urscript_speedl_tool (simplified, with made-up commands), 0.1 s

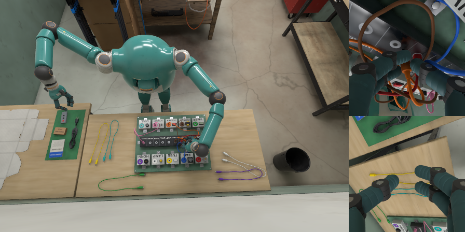R -649 895 428, 1 94 -33, 28 32 91, 19, tips 0 -19 146, 12 18 147, -12 18 147. L 68 1058 250, -29 87 40, -80 2 -60, 4, tips 0 13 146, 12 -3 147, -12 -14 147. Base. Camera 1951, -1 93 38, 100 1 0

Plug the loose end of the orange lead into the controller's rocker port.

right: speedl(in_tool([0.000, 0.000, 0.000, 0.00, 0.00, 0.00]), a=5)
right: rq_move(216)
right: set_thumb([0.000, 0.000, 0.000])
right: set_index([0.000, 0.000, 0.000])
right: set_middle([0.000, 0.000, 0.000])
left: speedl(in_tool([0.000, 0.000, 0.000, 0.00, 0.00, 0.00]), a=5)
left: rq_move(255)
left: set_thumb([0.000, -0.092, -0.050])
left: set_index([0.000, 0.068, -0.040])
left: set_middle([0.000, 0.071, -0.039])
set_base([0.000, 0.000, 0.00])
